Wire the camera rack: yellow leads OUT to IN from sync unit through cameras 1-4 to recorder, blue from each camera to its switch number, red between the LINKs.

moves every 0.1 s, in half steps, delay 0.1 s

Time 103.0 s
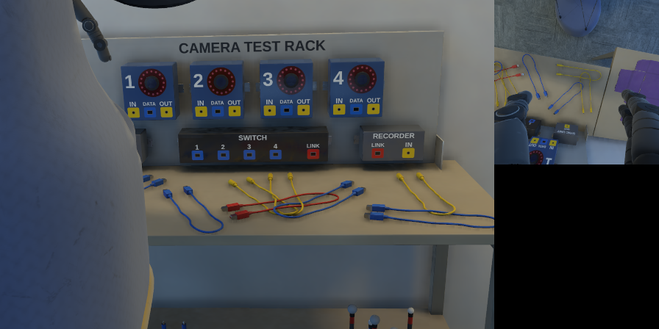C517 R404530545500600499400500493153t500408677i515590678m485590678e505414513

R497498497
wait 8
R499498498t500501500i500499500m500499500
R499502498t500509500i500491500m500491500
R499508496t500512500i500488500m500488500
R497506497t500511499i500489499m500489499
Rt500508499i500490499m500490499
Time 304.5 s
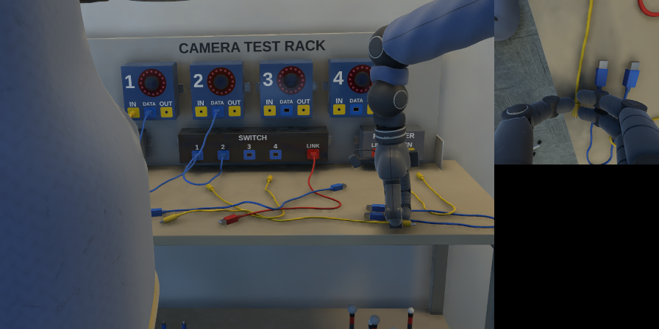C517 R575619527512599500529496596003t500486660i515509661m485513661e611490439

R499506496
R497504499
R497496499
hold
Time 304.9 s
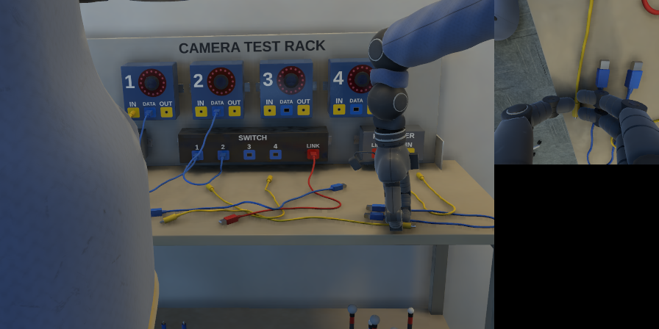C517 R575620527512599500529496596003t500486660i515509661m485513661e611491439

hold
hold
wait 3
Rt500512491i500492493m500489492
Rt500499497i500505498m500502497
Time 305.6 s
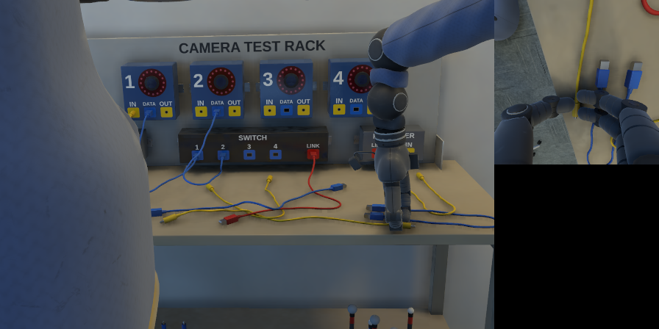C517 R575620527512599500529496596003t500486660i515509661m485513661e611491439

Rt500490500i500513499m500510498
Rt500488501i500514500m500511499
Rt500490501m500509501
Rt500497500i500504501m500504501
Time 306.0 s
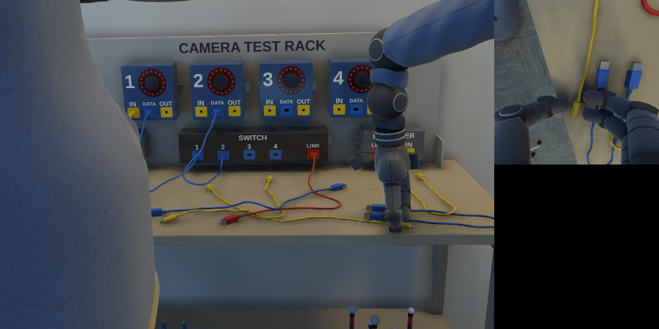C517 R575620527512599500529496596023t500477659i515521660m485522659e611491439

hold
hold
hold
R501472502500496500500
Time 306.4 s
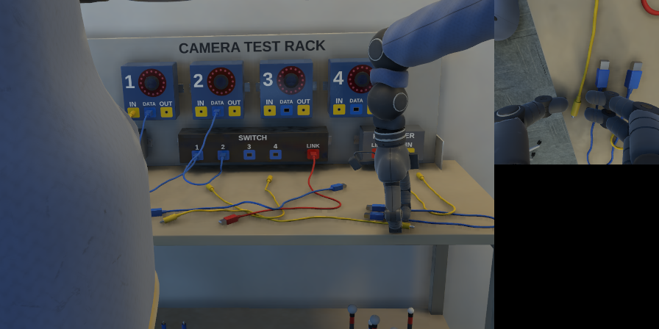C517 R575620527512599500529496596026t500475659i515523660m485524660e611491439

R500450511500492500500
R489442537500480500500
R474450566499468498500m500499500
R463468592499460496500
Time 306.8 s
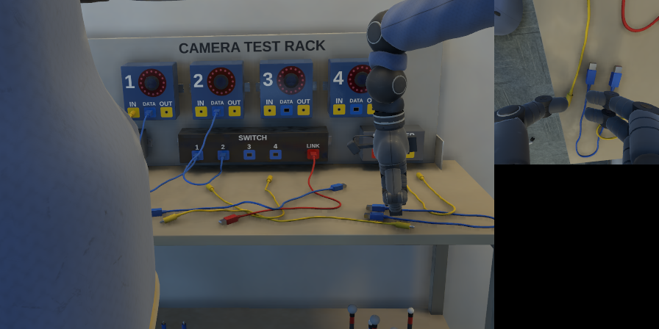C517 R573611533512599502518496598026t500475659i515523660m485524660e611489440

R459488604499454496500e463500587
R455498605501452497500e458502590
R455494605501450497500e457498583
R455494604501452497500
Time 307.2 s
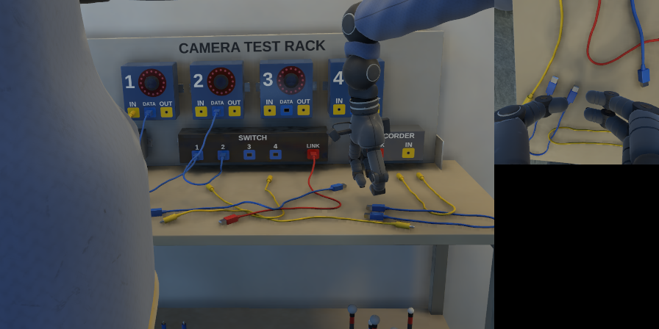C517 R565609555513599505485497599026t500475659i515523660m485523660e603489457

R455494606503454497500
R458496600504460499500
R460496591502466499500
R469496570502478499500e456500558
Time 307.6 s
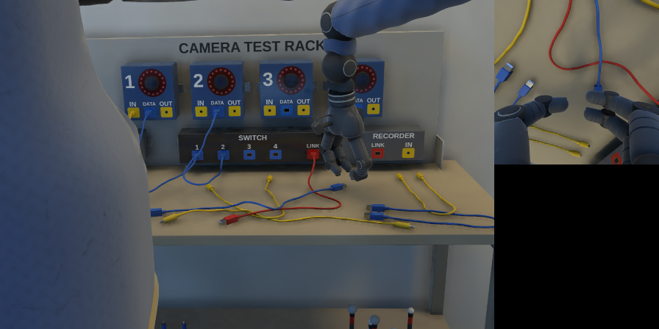C517 R556609577511599509454497589026t500475659i515523660m485523660e593489474

R478496547502490499500
R489496521
R495498504
R499496498502500499500
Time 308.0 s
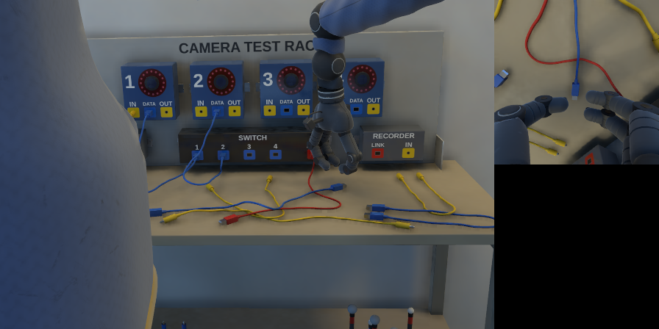C517 R552609586511599510448497585026t500475659i515523660m485523660e586489483

hold
hold
R495500498
R494504496
R494506496
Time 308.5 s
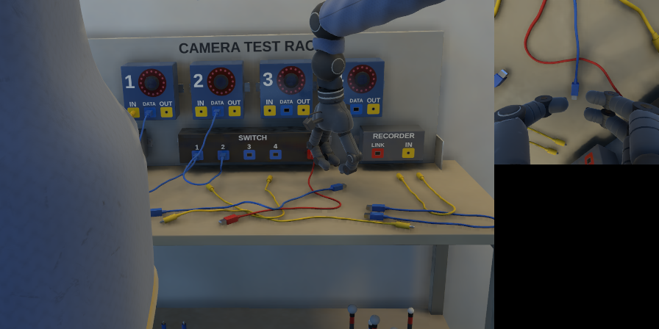C517 R552609586511599511447497585026t500475659i515523660m485523660e586489483

R496506495
R496506495502502499500
R494506496
R494506496
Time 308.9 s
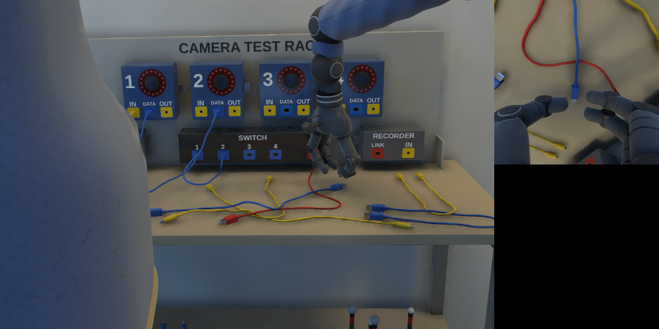C517 R551611586511599511448496585026t500475659i515523660m485523660e586490483

R494504496
R494506496
R494506496500502500500
R496506495
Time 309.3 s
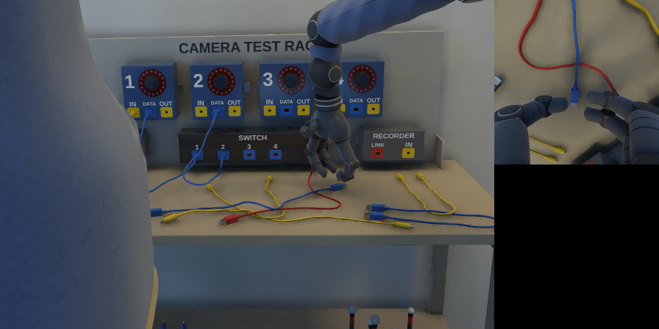C517 R550613585511599511448496585026t500475659i515523660m485523660e586491484

R496504495
R494506496
R494506496
R494506496500502500500
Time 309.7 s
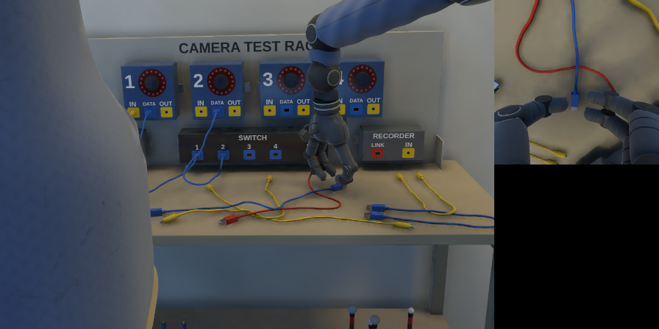C517 R550615585511599511449496586026t500475659i515523660m485523660e585492484

R496506495
R497506497
R497506499
R497504499
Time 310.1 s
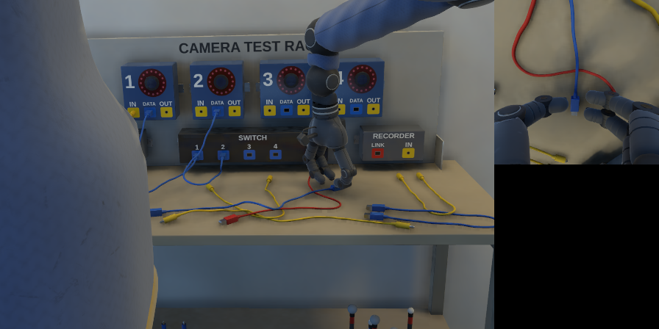C517 R549617585511599511450496586026t500475659i515523660m485523660e585493484

R499504498
R499506498
R497508497
R497506497
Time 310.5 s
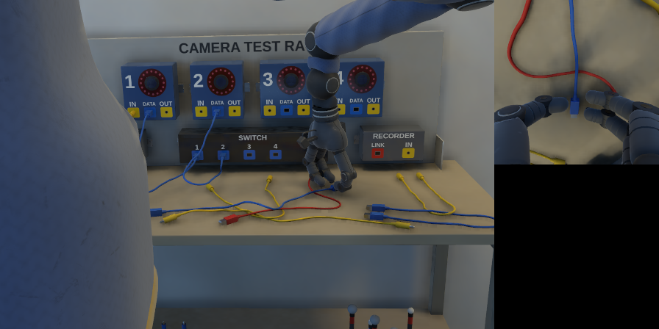C517 R549619585511599511450496586026t500475659i515523660m485523660e585494484

R499506498
R499506498
R499496496
R499494496
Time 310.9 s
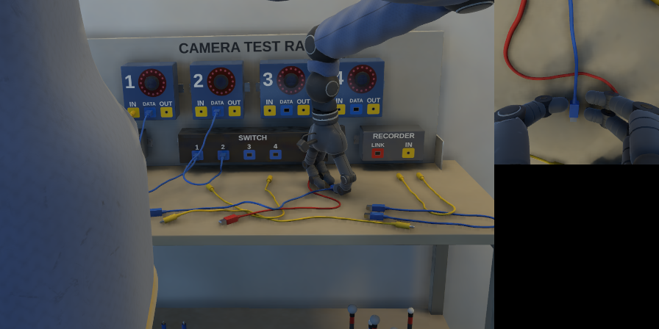C517 R549621585511599511450496586025t500475659i515523659m485523660e584495485

hold
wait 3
Rt500503500i500497500m500497500
Rt500505500i500495500m500495500
Ri500495500m500495500
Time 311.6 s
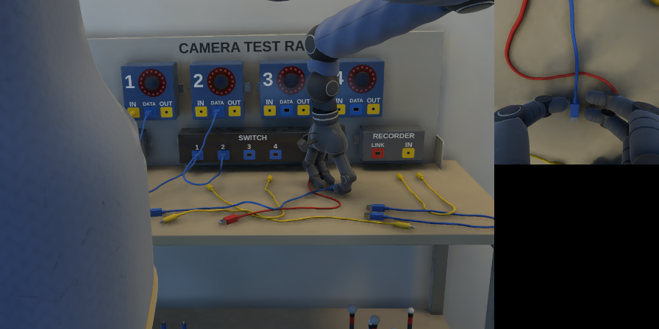C517 R549620585511599511450496586024t500476659i515523660m485522660e584495484

Rt500504500i500495500m500495500
Rt500503500i500495500m500495500
Rt500503500i500495500m500495500
Rt500499500i500495500m500499500
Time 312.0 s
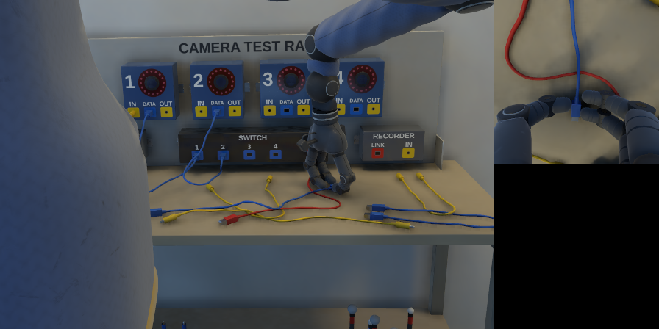C517 R549620585511599511450496586013t500481659i515516660m485517660e584495485

R499500498i500495500m500501500
R499502498i500495500
R499504498i500495500
Ri500495501
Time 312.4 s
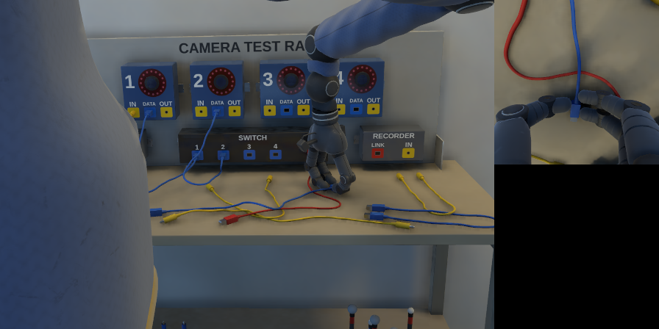C517 R549621585511599511450496586011t500480659i515511660m485516660e584495485

Ri500496501
Rt500507497i500497499m500495498
Rt500515492i500492495m500489494
R501504497t500521488i500487492m500484491
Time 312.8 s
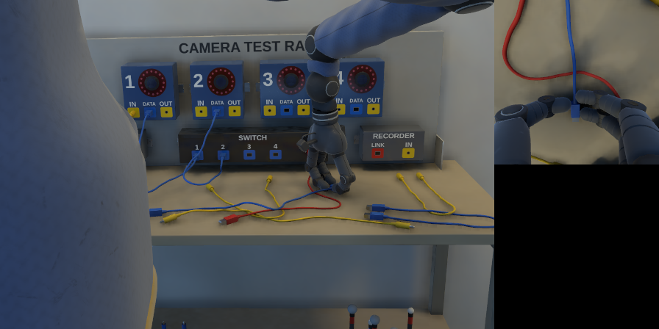C517 R549621585511599511450496586010t500480659i515508659m485516660e584495485

Rt500519489
hold
Rm500485492
hold
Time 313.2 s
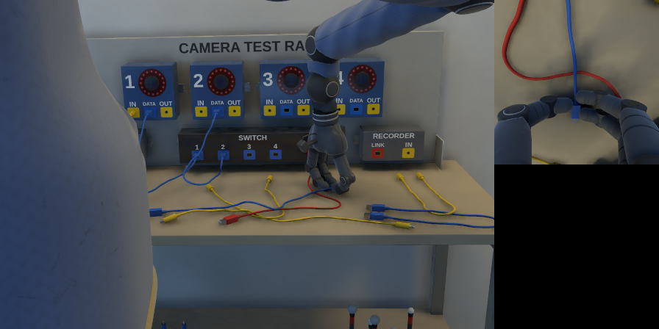C517 R549621585511599511450496586006t500483658i515508658m485515659e584496485

R497494499
R495476498
R491450499502496499500m500485493
R481414501502474499500t500514492i500489495m500488495
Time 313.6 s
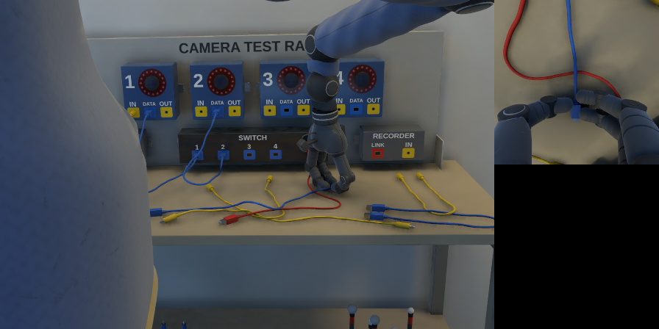C517 R549620585511599511450496586006t500483658i515508659m485515659e584495485

R467388504503448501500i500490495
R440400511501426504500t500515492i500489494e508456493
R411432520501414504500t500517490i500487493m500486493e489468515
R391474528501412504500t500518489i500485492m500484492e471486535
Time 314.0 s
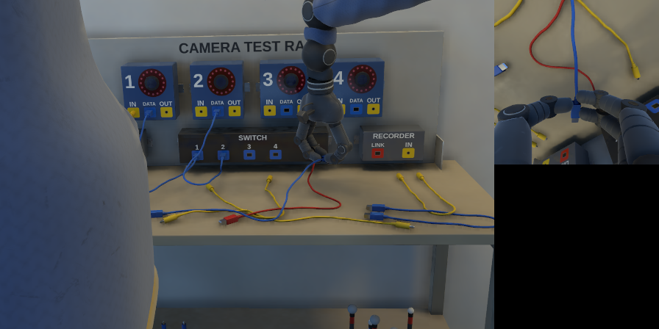C517 R542601586505599516424494565006t500483659i515508660m485515660e588487481

R385506534500420504500t500519488i500485491m500483491
R404540540500444504500
R429560545501470504500i500485491
R464554551501488502500
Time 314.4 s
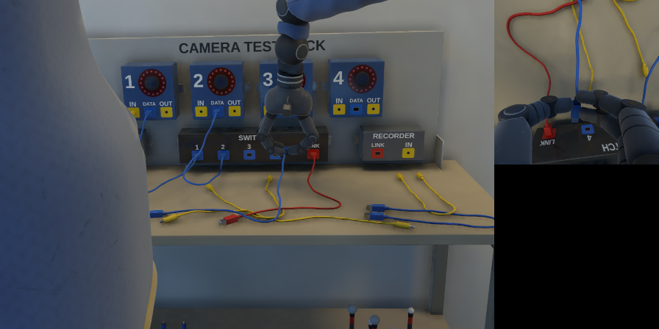C517 R519601594494599515401491514006t500483659i515508660m485515660e579486491

R490534556
R502514549
R503502535e474506521
R501496519i500485492m500484492e482500515
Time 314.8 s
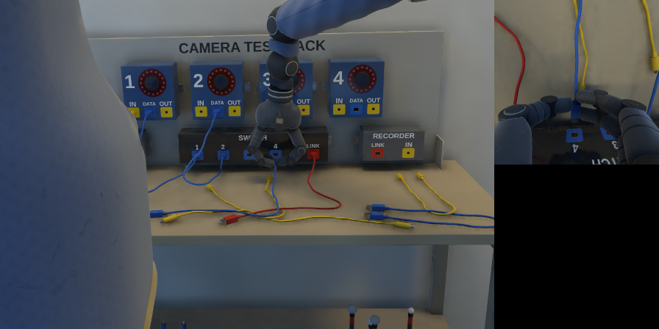C517 R515610605492599514401490509006t500483659i515508660m485515660e569491500

Rt500515491i500488493m500487493
Rt500514492i500489494m500488494
R499498496502500499500
hold
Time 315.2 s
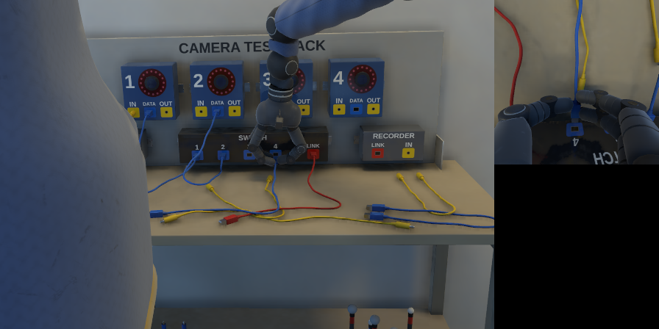C517 R515610608492598515401490509006t500483659i515508660m485515660e568490501

R497496499
hold
hold
R499496496
hold
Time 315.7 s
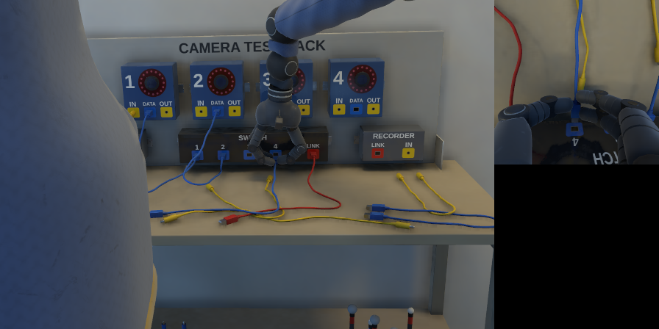C517 R515610608492598516401490509006t500483659i515508660m485515660e568490501

hold
R499496498
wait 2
R500494504500498500500
R500492511500496500500
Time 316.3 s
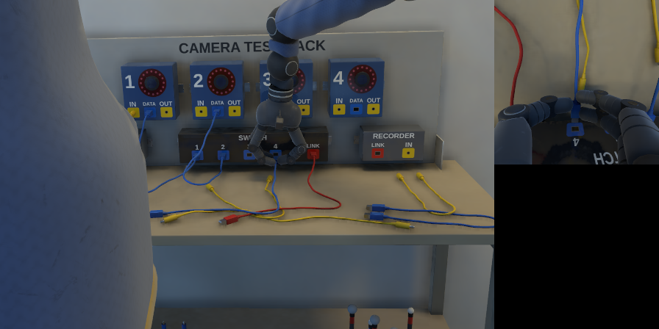C517 R515610608492598516401490509006t500483659i515508660m485515660e568490501

R499492513500496500500
R501492513500496500500
R500492511
R500494506
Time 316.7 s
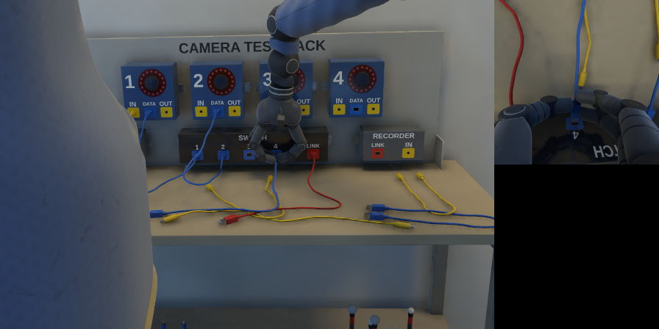C517 R515609611491598515401490506006t500483659i515508660m485515660e566490503

R500496504
R500496504
R498496505
R498496507t500516491i500488494m500487493
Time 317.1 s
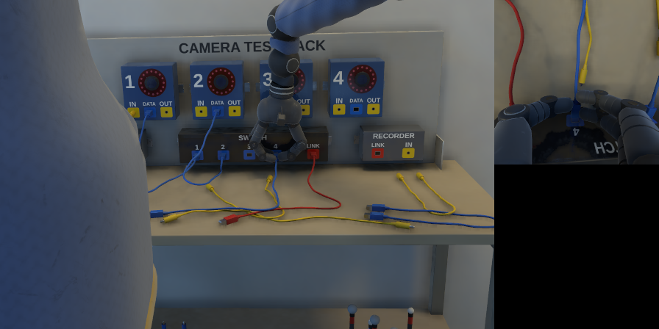C517 R515609613491598515401490506006t500483659i515508660m485515661e565490504

Rt500517489i500487492m500485492
Rt500519488i500485491m500484491
Rt500520487m500483491
hold
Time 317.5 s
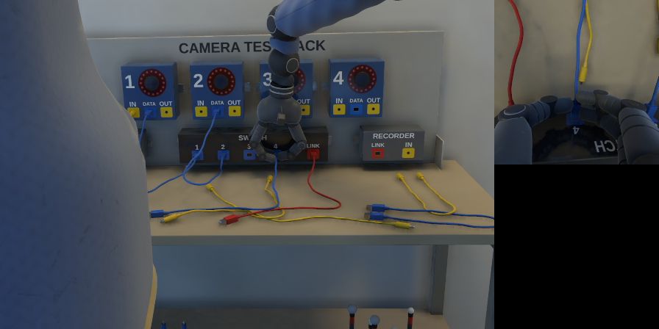C517 R515609613491598515401490506006t500483659i515508660m485515660e564490504

hold
R499496503
R498496507
R499496509
R500496511
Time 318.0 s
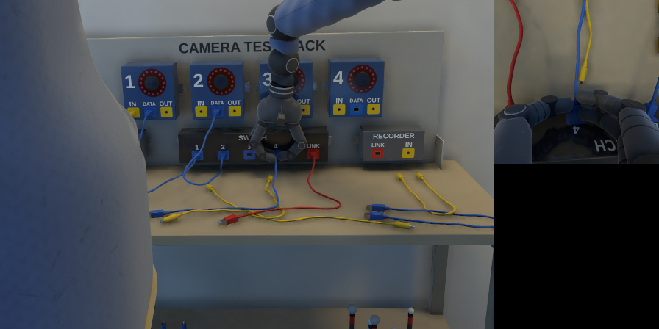C517 R516610614491598515401490506006t500483659i515508660m485515660e564490505

R499496513
R500496515
R500496515
R500494515
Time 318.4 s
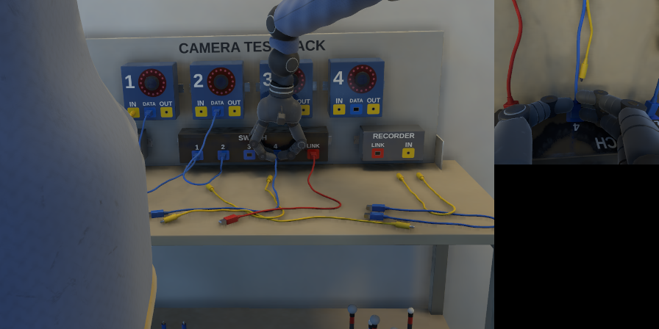C517 R516609615491598515401490505006t500483659i515508660m485515660e562491506

hold
hold
R500496504
R498496494
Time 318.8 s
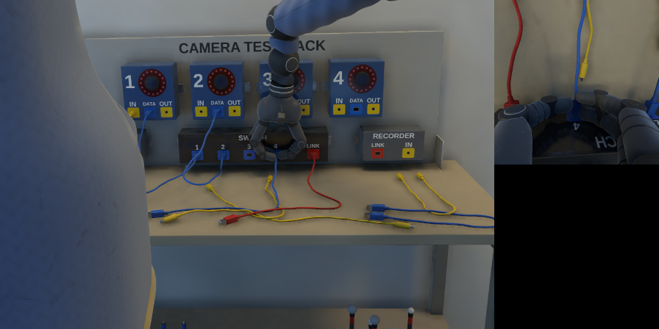C517 R516609615491598515401490506006t500483659i515508659m485515660e562491506

R500496494
R498496494
hold
hold
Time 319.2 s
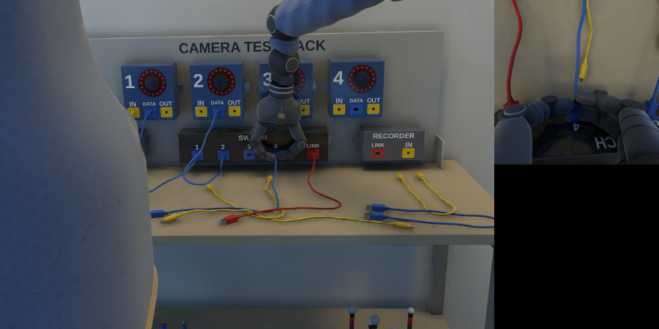C517 R515609615491598515401490505006t500483659i515508659m485514660e563491505

Rt500517489i500487493m500485492
Rt500508495i500498497m500495496
Rt500496500i500511500m500505499
Rt500492501i500515501m500509500
Rt500491501i500515501m500509500
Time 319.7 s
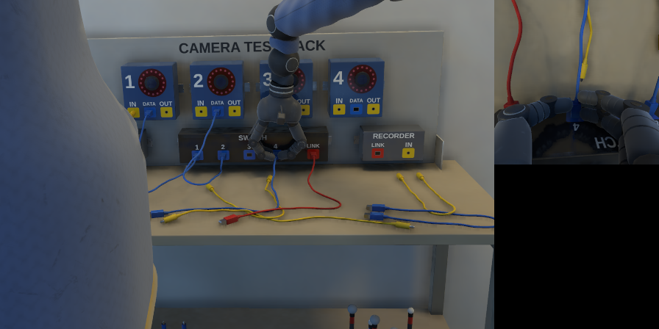C517 R516609615491598515401490506011t500481659i515513659m485517660e563491505

Rt500494499i500508500m500506500
Rt500498499i500503500m500502500
Rt500500499
Rt500501500m500499500
hold
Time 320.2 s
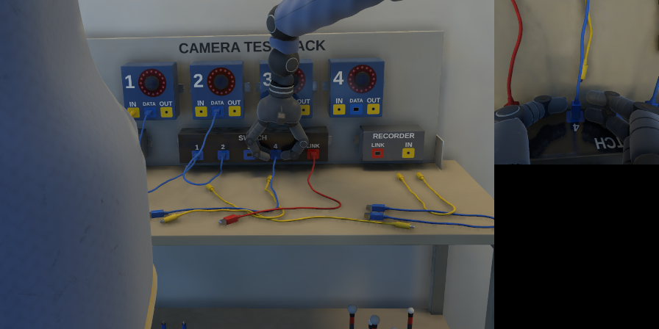C517 R516609615491598515401490506027t500475659i515524660m485524660e563491505

Ri500499500
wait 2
R501474487
R500454468
R498452430e549476461
R495464394500494500500e566480444
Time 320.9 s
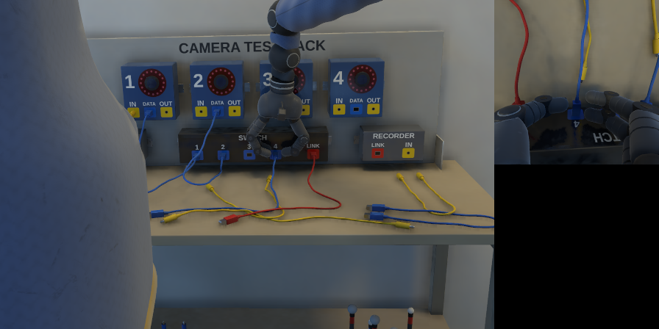C517 R516605612491598515401490506026t500475659i515523660m485523660e567488502

R491476377500472500500e570486436
R485482379499448498500
R483490391497428499500
R480492400497414497500
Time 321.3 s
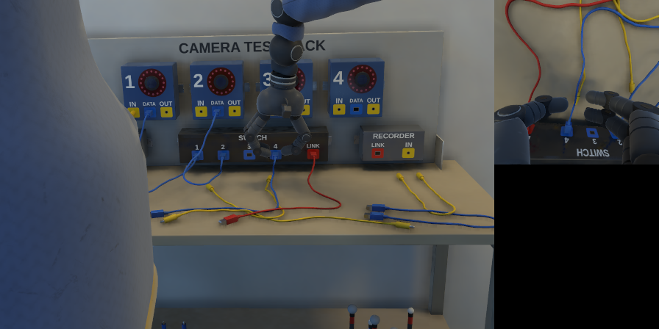C517 R514599589490598515401492486026t500475659i515523660m485523660e581484489

R480492411499410496500e524486473
R479492418499408498500e516480481
R474494422497408499500
R468494424499408498500
